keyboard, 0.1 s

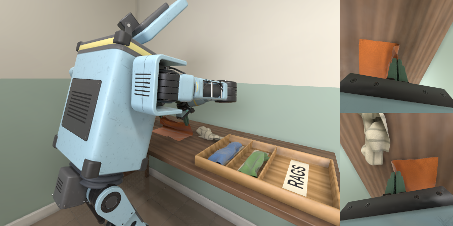R 120 311 1057, 27 90 33, -59 43 -69, 3. L -60 298 1203, 29 89 34, 59 -45 67, 2. Base. Camera 1246, 0 22 97, 100 -2 0

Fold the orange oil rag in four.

R> a6 f5 s6 i1 l1 x1 L> a5 f6 s6 i2 l1 x2
